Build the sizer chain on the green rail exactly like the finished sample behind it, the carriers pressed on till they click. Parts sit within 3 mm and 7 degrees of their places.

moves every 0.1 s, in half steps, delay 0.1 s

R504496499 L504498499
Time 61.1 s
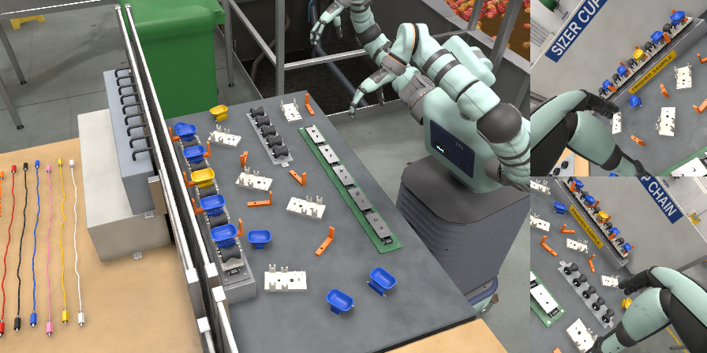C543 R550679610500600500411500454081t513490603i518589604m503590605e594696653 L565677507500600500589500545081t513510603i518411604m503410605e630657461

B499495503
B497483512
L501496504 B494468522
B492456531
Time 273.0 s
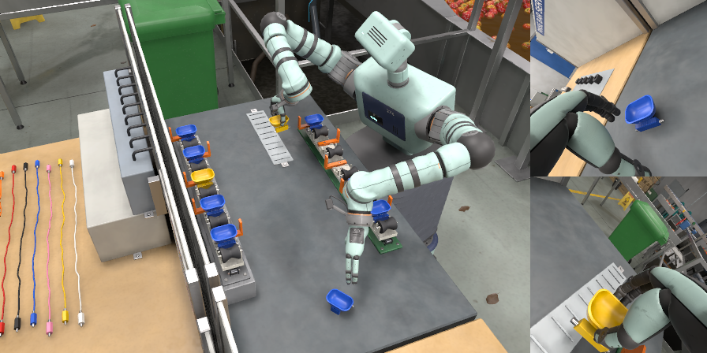C543 R513732570499600500457499591038t513511605i518561605m504562605e507670617 L549743422500599488527512596073t513504604i517418605m504418605e627682466

R585486431499506497500 L487506429500558506500
R584486433499506497500 L489506443500546506500
R584486433499506497500e545490412 L494504459498534506500
R584486433499506497500e557486414 L497500480498518506500
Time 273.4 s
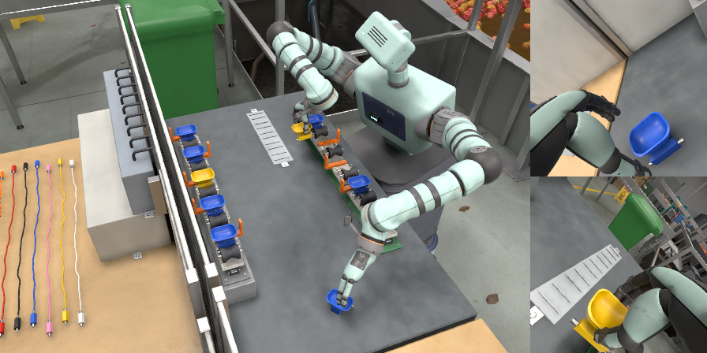C543 R531729554500600500462499592038t513511605i518561605m504562605e514669598 L547745409493599489558513581073t513504604i517418605m504418605e631690462

R586486433498506499500 L499496496499506504500
R585486435498506499500
R583490435498506499500
R578510437499506497500
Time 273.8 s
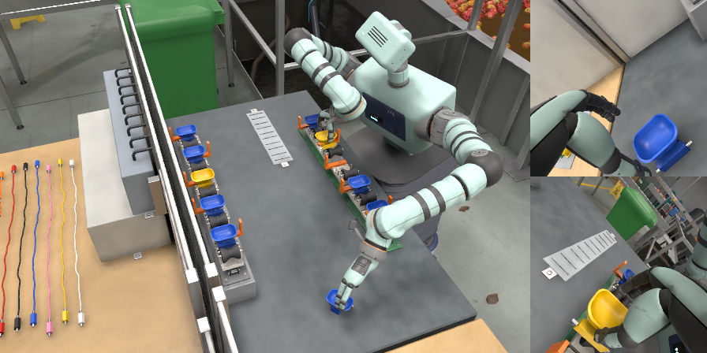C543 R549726539499600500466499594038t513511605i518561605m504562605e528668581 L546745408491599489559514579073t513504604i517418605m504418605e631690462

R569530444499506497500
R541544468
R514548492498500499500
R501530503
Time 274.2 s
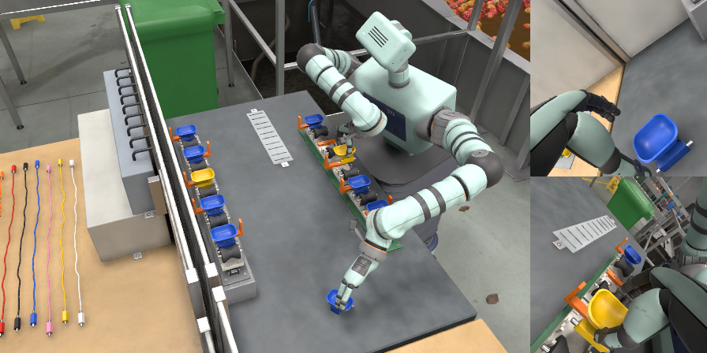C543 R558736531500600501468499595038t513511605i518561605m504562605e533676571 L546745407491599489559514579073t513504604i517418605m504418605e631690462

R501508504
hold
hold
hold
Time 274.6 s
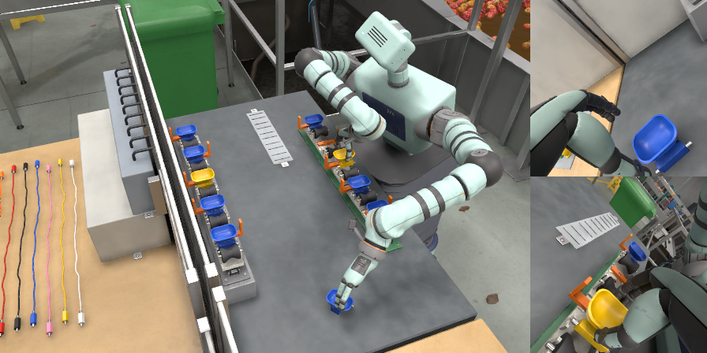C543 R559736531500600500468500595038t513511605i518561605m504562605e532677570 L546745408491599489559514579073t513504604i517418605m504418605e631690462

hold
R499498504 L500496506
R498500506 L500494506
L500494506
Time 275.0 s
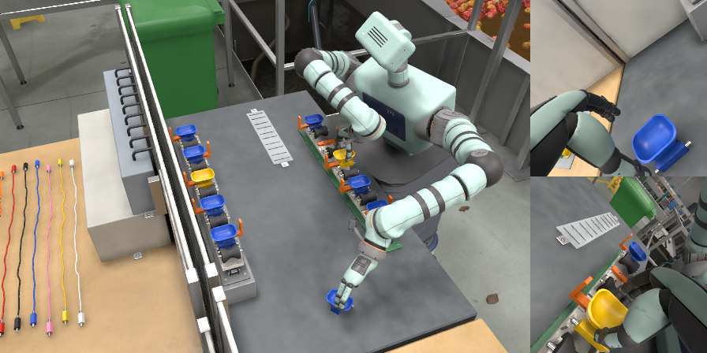C543 R558737532500600500468500595038t513511605i518561605m504562605e532677570 L546744408491599489559514579073t513504604i517418605m504418605e631690462

hold
R501496504
hold
R499500504501500496500 L495500507t500495500i500506500m500505500
R494508504507500488500 L482510515t500494500i500507500
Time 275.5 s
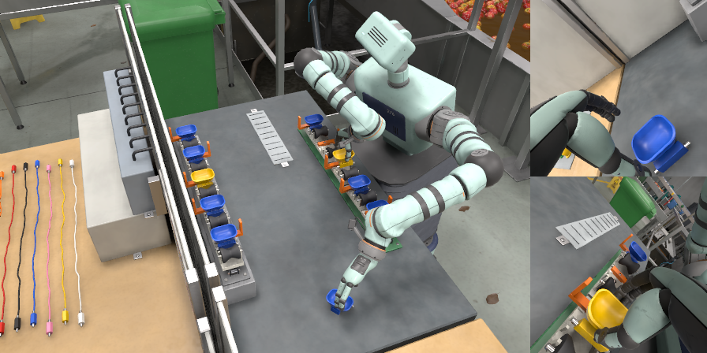C543 R558737532500600500468500595038t513511605i518561605m504562605e532677570 L546745408491599489559514579073t513504604i517418605m504418605e631690462

R490514503511500483500 L476520519i500507500m500505500
R491512501 L484532513i500502500m500501500
R495506502 L498534506t500494500i500505500m500503500
R501504503497500508500 L503522503t500498500i500501500m500501500
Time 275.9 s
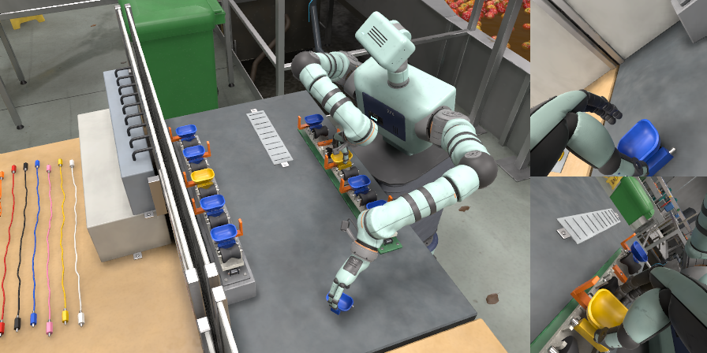C543 R556740532509599506468498595038t512511604i518561605m504562605e530680570 L542752410491599489559514579060t513497604i517426605m504424605e628693461

R507504505495500513500 L502510505t500494500i500503500m500502500
R510504508495500515500 L501502504t500501500i500498500
R508504507495500513500 Lt500501500
R505502504497500508500
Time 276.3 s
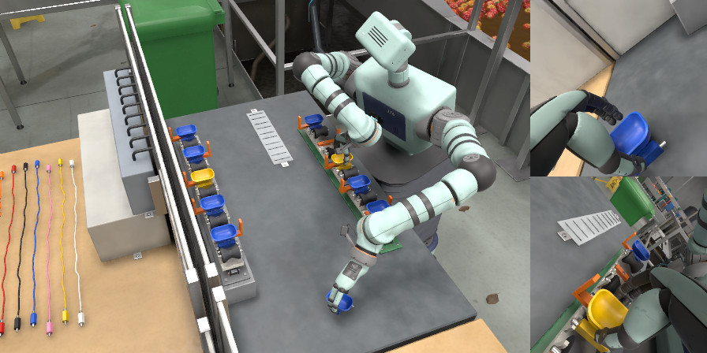C543 R558741532500600502468498595038t512511604i518561605m504562605e531680569 L542754410491599489559514579056t513494604i517427605m504425605e627693461

R503502503
hold
hold
R501496504t501519497i500488498m500493499 L501496504498500499500t500498500i500503500m500502500
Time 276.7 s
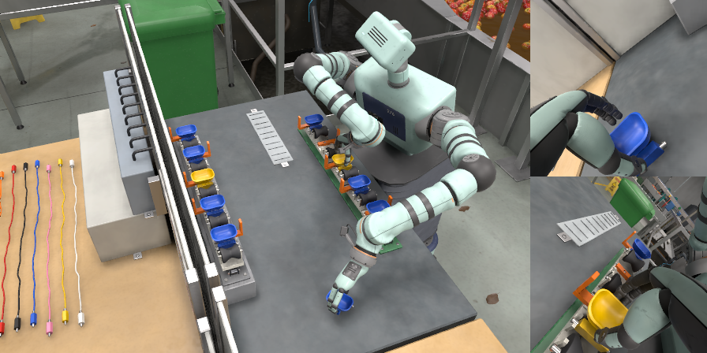C543 R558742532498600502468498595038t512511604i518561605m504562605e531680569 L542754410491599489559514579057t513496604i517426605m504425605e627693461

Rt500508499i500495499m500497499 L501498504498498499500t500495500i500506500m500505500
Rt500499500i499500500m500500499 Lt500495500i500506500
R499496502t500499500i500501500m500501500 Lt500495500i500506500m500505500
Rt500499500i500502500m500502500 Lt500495500i500505500m500505500
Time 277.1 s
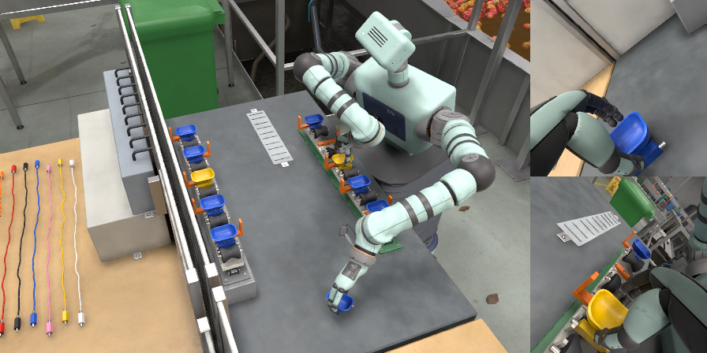C543 R558742532498600502468498595041t512509604i517562605m504563605e532680569 L542754411492599488559514580048t513491604i517431605m504430605e627693461

R501492504t500499500i500502500m500502500 Lt500495500i500505500m500505500
R500474506t500496500i500505500m500505500e501492504 Li500505500m500505500
R496458516t500495500i500508500m500508500 Lt500501500i500499500m500505500
R484460543 Lt500495500i500502500m500501500
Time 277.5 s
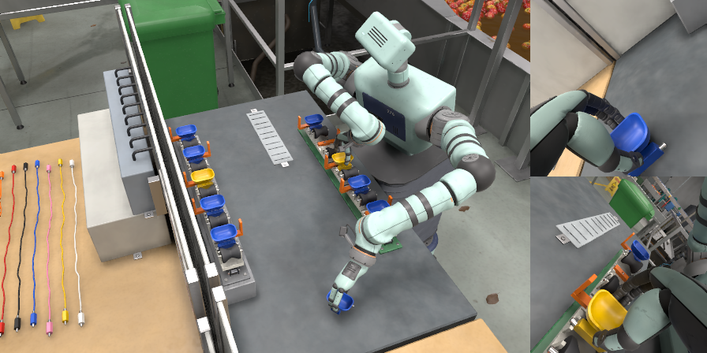C543 R558738533498600502468498595048t512507605i518567605m504567605e531677571 L542754410492599489559514580041t513489605i517435605m504435605e627693461

R474470571t501500500 Lt501486498i500507499m500502499
R467480586 Lt501478496i500512498m500504498
R465486590t500502500 Li500513498m500506498
R465488590 Lt501479495i500515497m500508498
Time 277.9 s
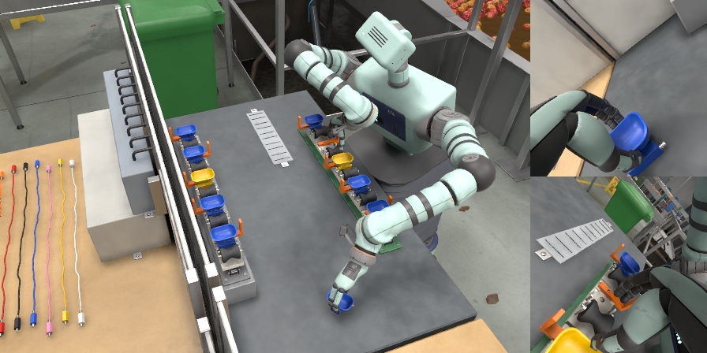C543 R552732548498600501468498595054t513505604i518572605m504572605e520674584 L542754411492599488559514580039t513486604i517436605m504435605e627693461

R467490590t500501500 L501490503t502480496
R466490592 L502468505
R466488592 L502444511500494500500
R466488592 L502432535500476500500
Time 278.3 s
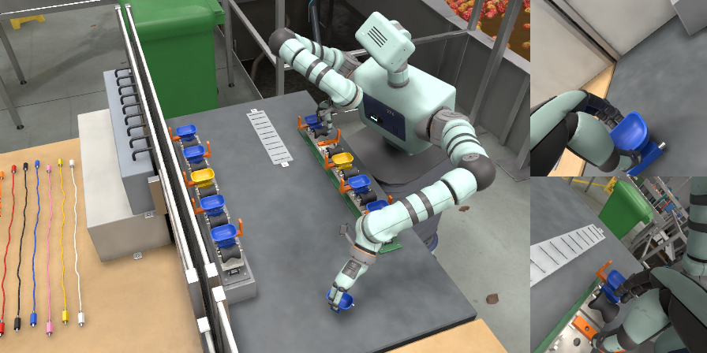C543 R544730567498600501468499595053t513506604i518572605m504572605e510672602 L542750411492599489558514580038t513487604i518436605m504435605e628691462

R465490590 L502436560500456500500
R465490591 L502454575500444500500
R466490588 L503476580500438500500
R474490571 L503486580499438497500
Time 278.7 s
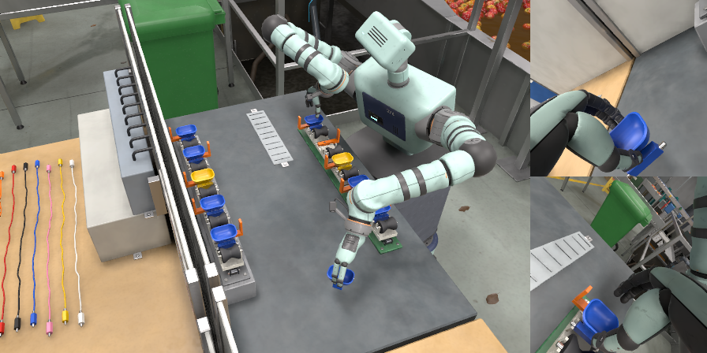C543 R535728588498600501468499595053t513506604i518572605m504572605e507670624 L543739426496599487522514596038t513487604i518436605m504436605e623681467

R482494551 L503488580499438497500
R492496527 L503488580501438498500
L503488580500436500500
L505488579500436500500
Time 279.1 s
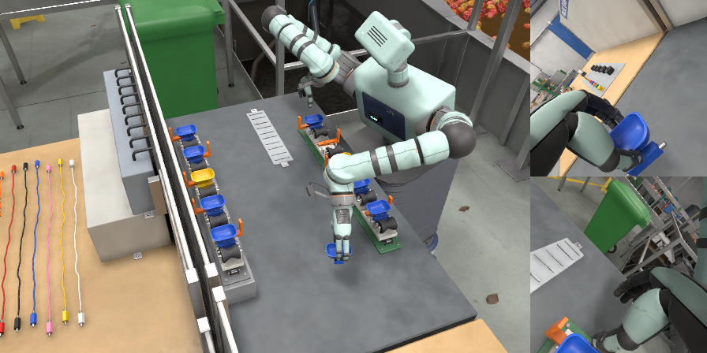C543 R533728595498600501468498595053t513506604i518572605m504572605e508670633 L544737443502599486476514596038t513487604i518436605m504436605e609675476

L504486578501438498500
L503486580501438498500
L505488580501438498500
L505488580501438498500
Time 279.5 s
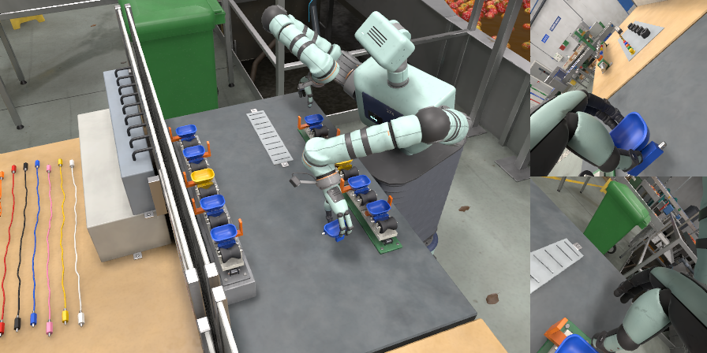C543 R533728595498600502468498595053t513506604i518572605m504572605e508670633 L544734458508599488440514579038t513487604i518436605m504436605e597672486

L505488579500436500500
L505488579500436500500
L504488578500438500500
L504488578500438500500
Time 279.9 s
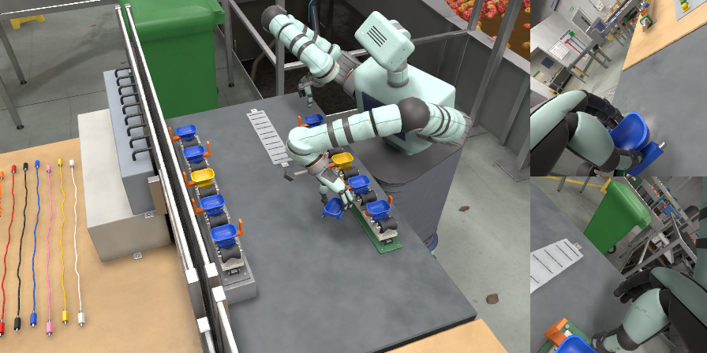C543 R533728595498600502468498595053t513506604i518572605m504572605e508670633 L545732475512599493411514542038t513487604i518436605m504436605e589672495

L506490577503438499500
L506490577502438501500
L508490577502436501500
L508490577502436501500e501516479
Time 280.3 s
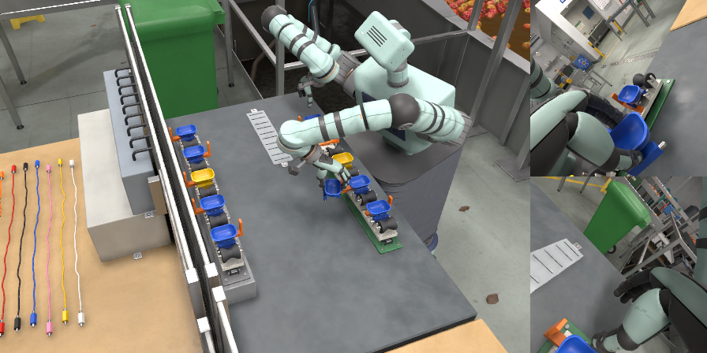C543 R532728595498600502468498595053t513506604i518572605m504572605e508670633 L545730492514599499401514498038t513487604i518436605m504436605e587673496

L508490573502440501500e505520470
L508490560501450498500e510518472
L509494546503462499500e506520472
L506494541502466501500e511516474
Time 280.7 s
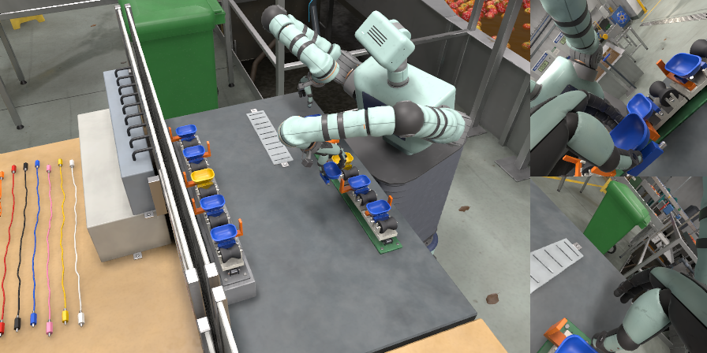C543 R533728595498600502468498595053t513506604i518572605m504572605e508670633 L546728507513599505411514457038t513487604i518436605m504436605e589676490

L505494540502468501500e508516477
L505494538502468501500
L505492538500468500500
L505494538500468500500e511520476
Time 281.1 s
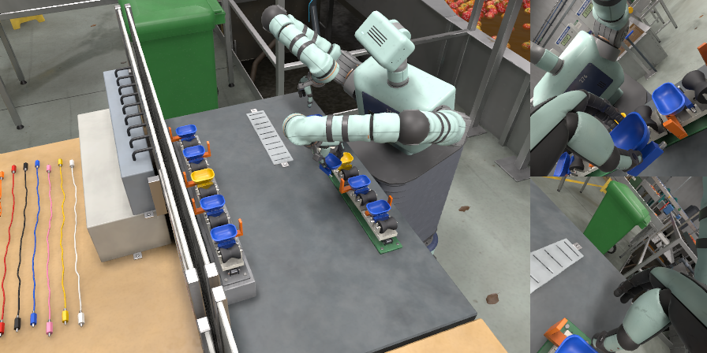C543 R533728595498600502468498595053t513506604i518572605m504572605e508670633 L547727515511599507422513439038t513487604i518436605m504436605e592678485

L505492540502466501500
L505492555502456501500
L506488570502444501500
L508486577502440501500
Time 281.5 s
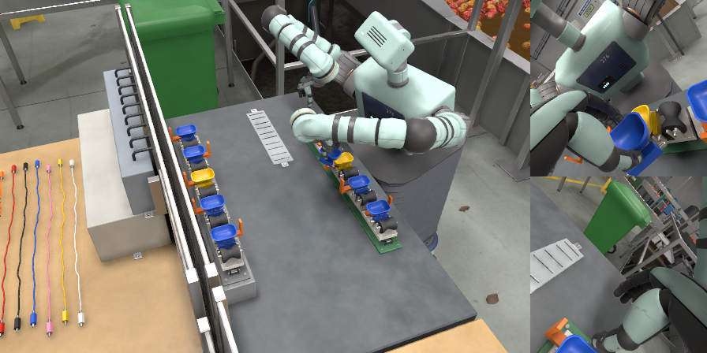C543 R532728595498600502468498595053t513506604i518572605m504572605e508670633 L547726528508599511449513415038t513487604i518436605m504436605e597680480

L508486577502438501500
L508488577502436501500e532476495
L508488577501438503500
L508488577499438502500
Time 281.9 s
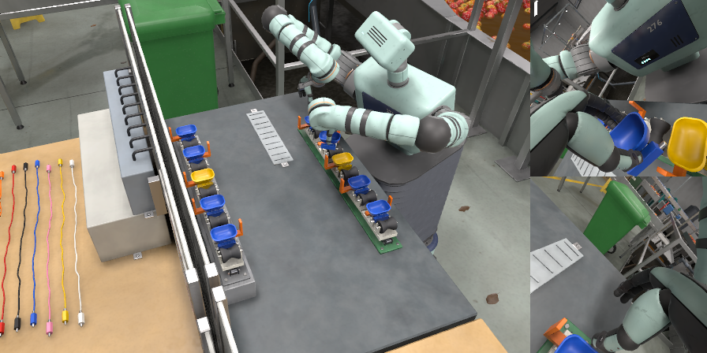C543 R533728595498600502468498595053t513506604i518572605m504572605e508670633 L548723545502599513493513401038t513487604i518436605m504436605e604674479

L507496575499440502500
L505528563501450503500
L504558546502462501500
L504562525502480501500
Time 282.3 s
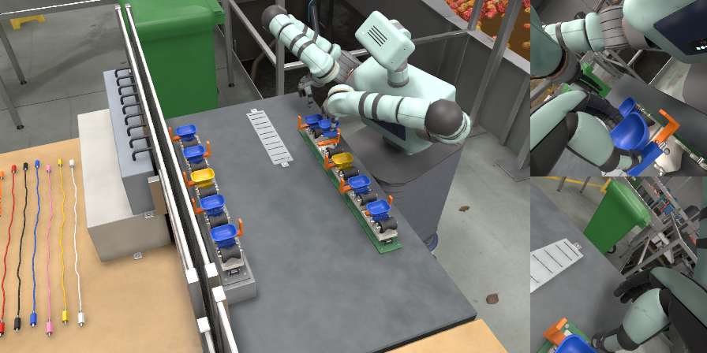C543 R533728595498600502468498595053t513506604i518572605m504572605e508670633 L549729558497599513530513405038t513487604i518436605m504436605e606666484

L502552507501494503500
L503530499
hold
L504498501
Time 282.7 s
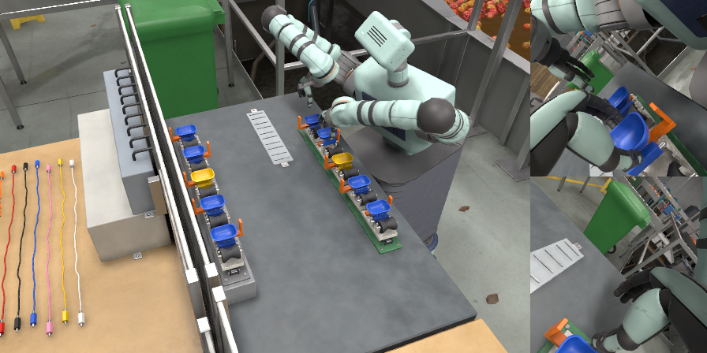C543 R532728595498600502468498595053t513506604i518572605m504572605e508670633 L549737559496599513533514406038t513487604i518436605m504436605e604668484

hold
hold
hold
L503498499
R505496498 L503498497
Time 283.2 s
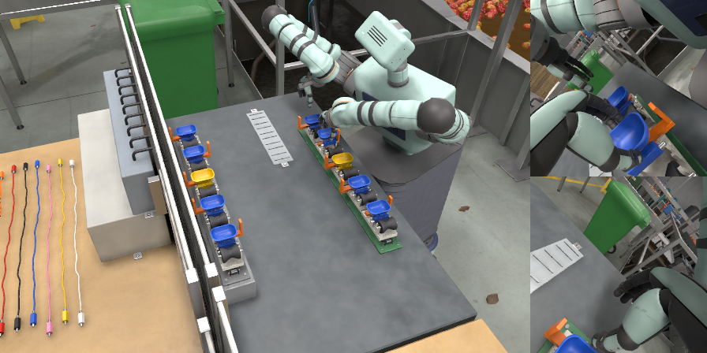C543 R533728595498600502468498595053t513506604i518572605m504572605e508670633 L549737559496599513532514406038t513487604i518436605m504436605e604668484

hold
hold
R502498501
hold
L500500500501500492500
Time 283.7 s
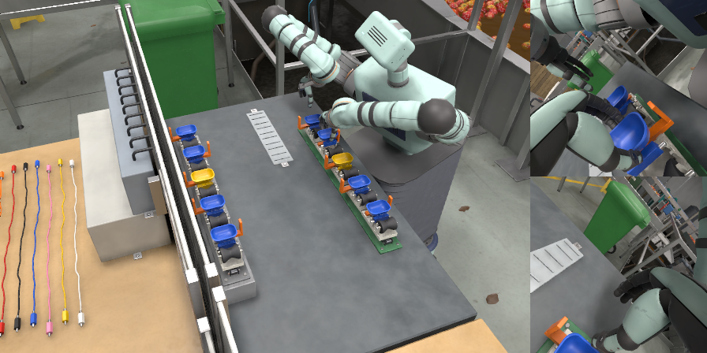C543 R533727595498600502468498595053t513506604i518572605m504572605e508670632 L549737559496599513532514406038t513487604i518436605m504436605e604668484

L498506499505498481500
L496510499506498479500
L494508498
L498504499500500500500
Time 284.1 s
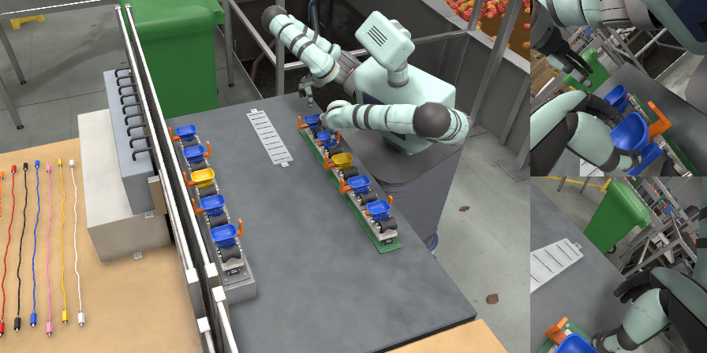C543 R533728595498600502468498595053t513506604i518572605m504572605e508670632 L548739559508598516535512407038t513487604i518436605m504436605e600672484

L504504501497500509500
L508506501495500513500
L512506502495500515500
L510504502495500513500
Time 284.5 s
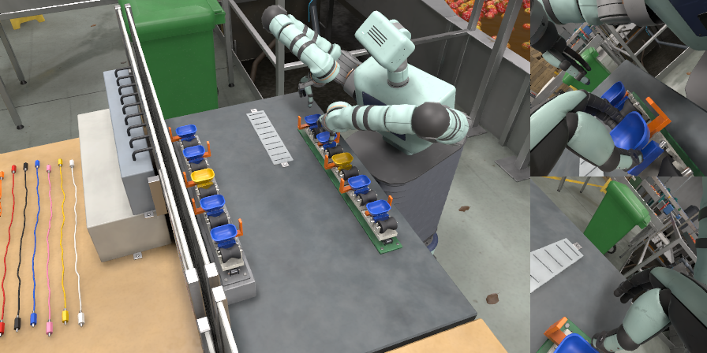C543 R533727595498600502468498595053t513506604i518572605m504572605e508670632 L549741559499599513534512407038t513487604i518436605m504436605e602670484

L506502500
hold
hold
L504498499
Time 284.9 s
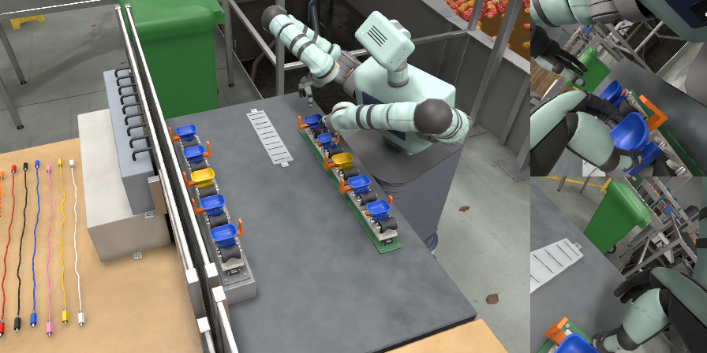C543 R533727595498600502468498595053t513506604i518572605m504572605e508670632 L549741559496599512533512406038t513487604i518436605m504436605e602669485

hold
hold
R504470501 L502496501t500489499i499507499m500503500
R504444499 Lt501500500i500501500m500501500
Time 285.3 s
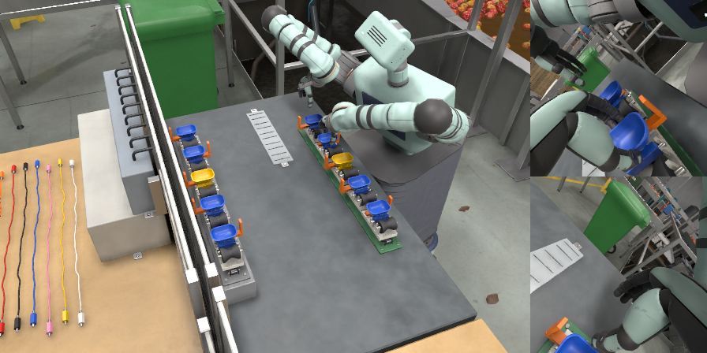C543 R533727595498600502468498595053t513506604i518572605m504572605e509668633 L549742559497599512533512407038t513487604i518436605m504436605e602669485

R504438499 Lt500501500i500499500m500499500
R504448501 Lt500501500i500498500m500498500
R502468501 Lt500501500i500498500m500498500
L500494500t500502500i500497500m500497500
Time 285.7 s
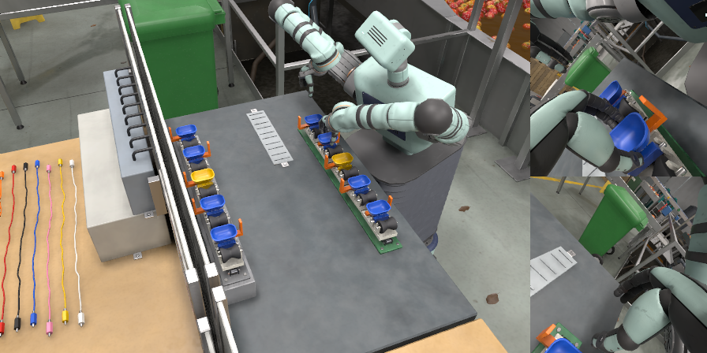C543 R533715595498600502468498595053t513506604i518572605m504572605e515662637 L549741559497599512533512407043t513489605i518434605m504434605e602669485

L500478500t500508500i500492500m500492500
L502458501t500508500i500491500m500491500
L504438501
L504426501
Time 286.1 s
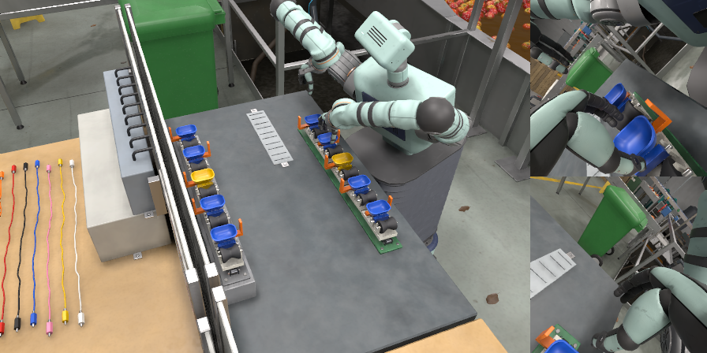C543 R533715595498600502468498595053t513506604i518572605m504572605e515662637 L549733559497599512533512407059t513497605i518425605m504425605e606666485

L502420501
L502422501
L502436501
L502454501
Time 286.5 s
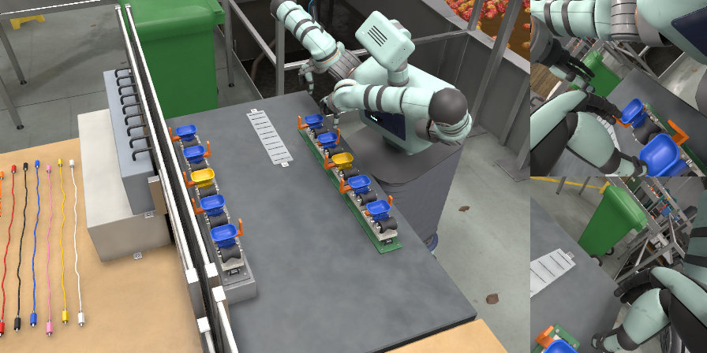C543 R533715595498600502468498595053t513506604i518572605m504572605e515662637 L549719559496599512533512407061t513498605i518424605m504424605e611661487

L502474501
hold
hold
hold
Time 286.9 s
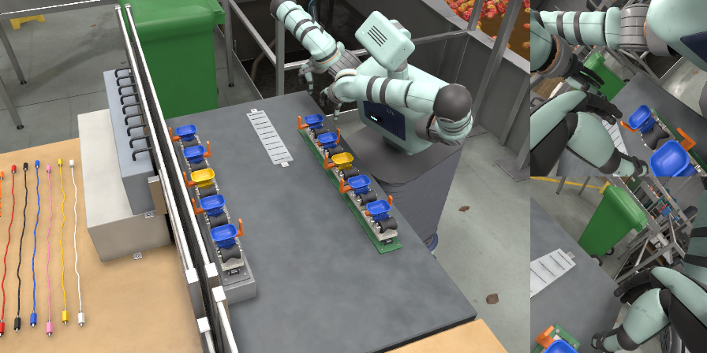C543 R533715595498600502468498595053t513506604i518572605m504572605e515662637 L549715559497599512533512407061t513498605i518424605m504424605e612660487

hold
hold
hold
hold
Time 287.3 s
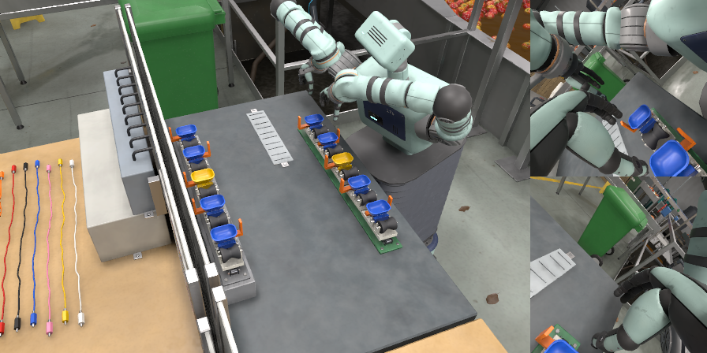C543 R533715595498600502468498595053t513506604i518572605m504572605e515662637 L549715559497599512533512407061t513498605i518424605m504424605e612660487

hold
hold
hold
hold
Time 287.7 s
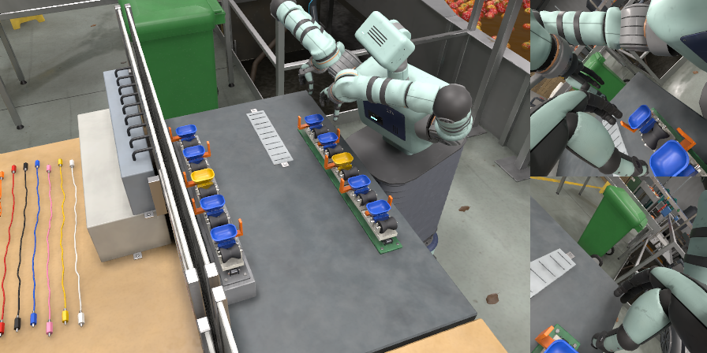C543 R533715595498600502468498595053t513506604i518572605m504572605e515662637 L549715559497599512533512407061t513498605i518424605m504424605e612660487

done
